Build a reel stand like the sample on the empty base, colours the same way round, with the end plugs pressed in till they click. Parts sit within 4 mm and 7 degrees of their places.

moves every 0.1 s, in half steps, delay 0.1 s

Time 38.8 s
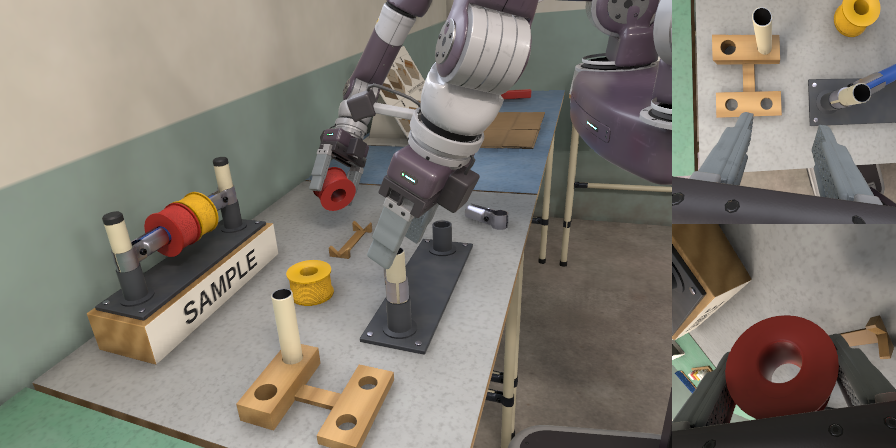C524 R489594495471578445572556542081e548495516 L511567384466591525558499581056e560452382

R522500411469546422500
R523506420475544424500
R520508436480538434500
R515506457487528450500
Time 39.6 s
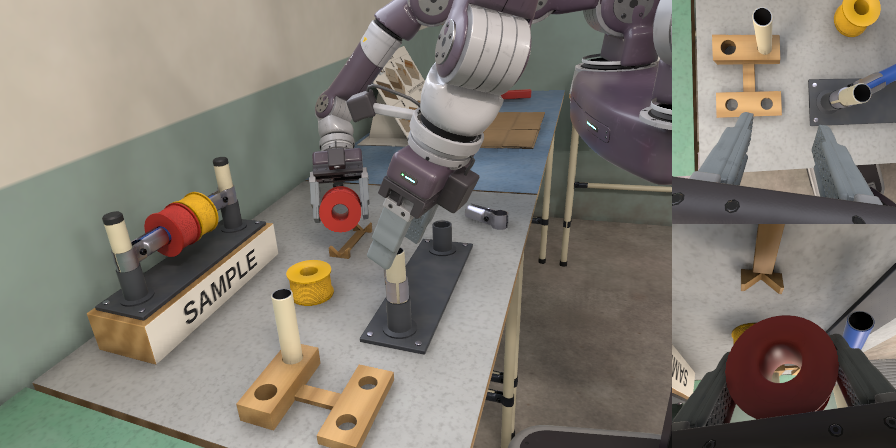C524 R493596475499575433600500498081e544505507 L512567384466591525558499581056e560452382

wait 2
R517506498
R533518498
R551528498
R564536498
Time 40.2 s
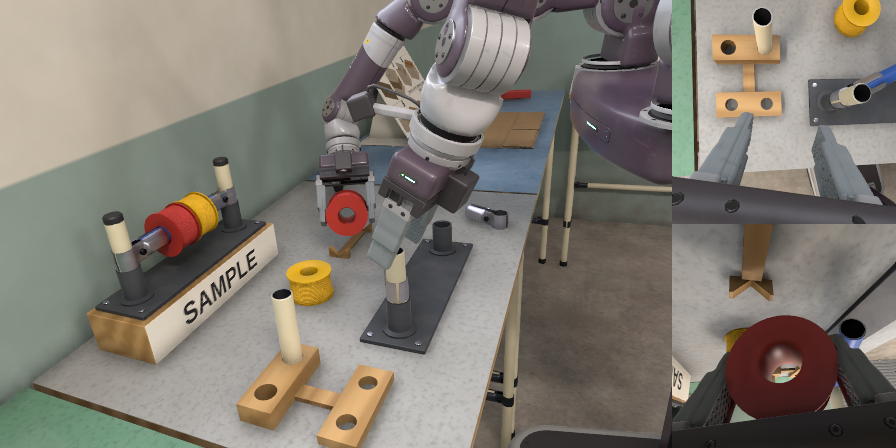C524 R499600474498575433600500498081e544504507 L511567384466591525558499581056e560452382

R567536498
R564534498
R551528498
R538520501
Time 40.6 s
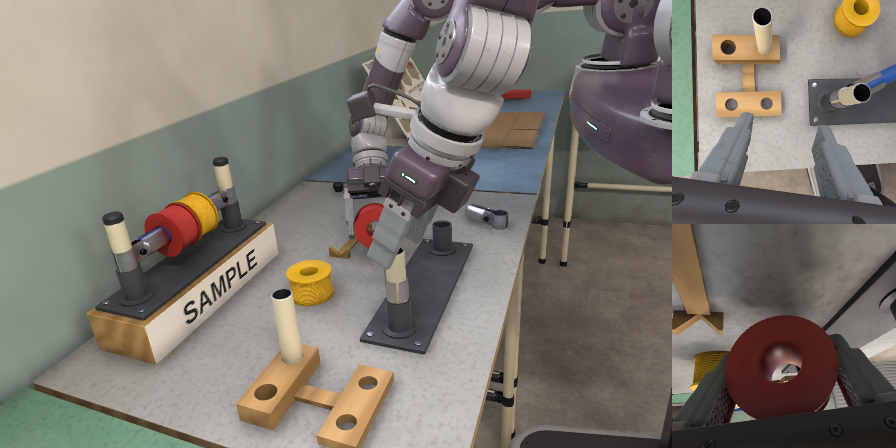C524 R512607473498574433600500498081e545503508 L512567384466591525558499581056e560452382

R523510501
R513504500500502500500
R507500495
R503498490
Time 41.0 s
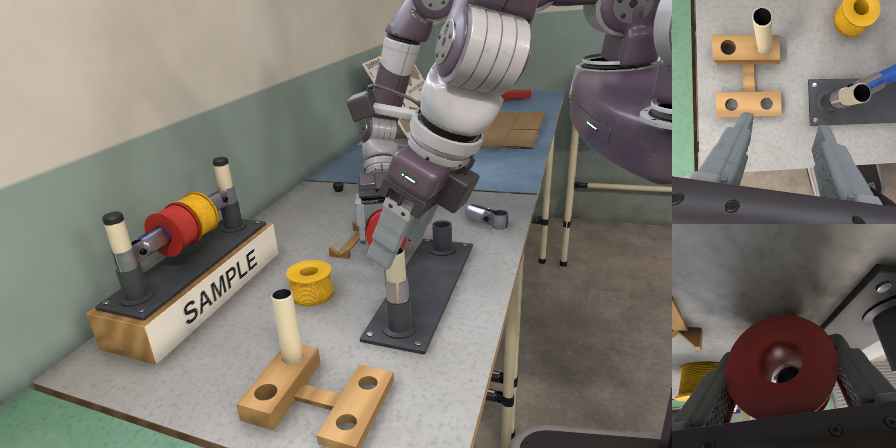C524 R515609473498575433600500497081e545504508 L511567384466591525558499581056e560452382

R500496487
R500496487
R503496487
R504496485
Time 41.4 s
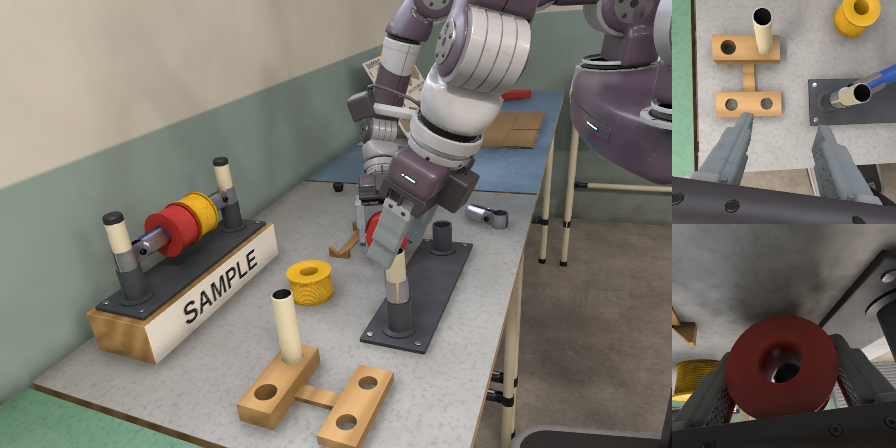C524 R514609470498575434600500497081e545503506 L511567384466591525558499581056e560452382

R503494481
R501494477
R501494467
R501492459
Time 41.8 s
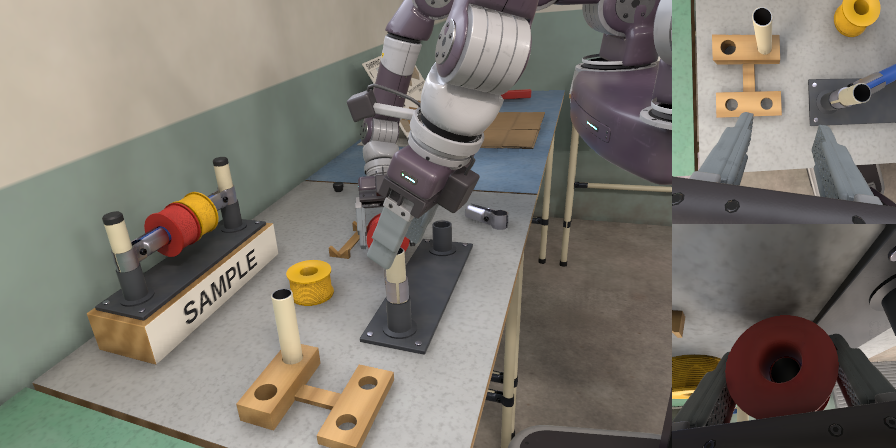C524 R514608465498575434600500497081e545502502 L511567384466591525558499581056e560452382

R501492452
R502492447
R502490444
R501488443
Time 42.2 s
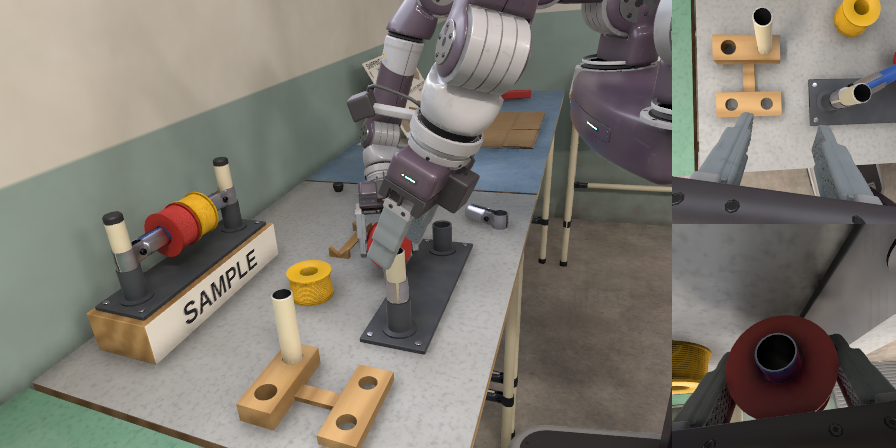C524 R514607454498575434600500497081e545501494 L511567384466591525558499581056e560452382

R501490446
R501492449
R502492454
R501492462
